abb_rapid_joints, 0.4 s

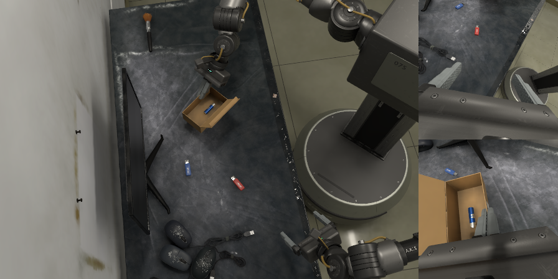R joints 78 103 -96 126 -35 -23 -74, 406 -561 88, 64 -6 -77, -9 -100 0, 0. L joints 86 7 -95 54 -57 44 -145, 594 -40 112, -28 -71 -64, -93 37 0, 110. Torso joints 634. Camera 959 -65 1445, -30 -25 -92, -60 80 -3
T_ROB_R: MoveAbsJ [77.8,102.9,-96.4,125.6,-34.6,-23.1,-74.4], vmax, fine, tool0;
T_ROB_R: g_MoveTo 0.5;
T_ROB_L: MoveAbsJ [86.1,7.4,-94.6,53.5,-57.4,44.2,-144.9], vmax, fine, tool0;
T_ROB_L: g_MoveTo 109.7;
Set_torso [634.1];

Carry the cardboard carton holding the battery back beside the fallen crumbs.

T_ROB_R: MoveAbsJ [78.6,105.0,-99.4,117.0,-33.3,-24.5,-69.3], vmax, fine, tool0;
T_ROB_R: g_MoveTo 0.0;
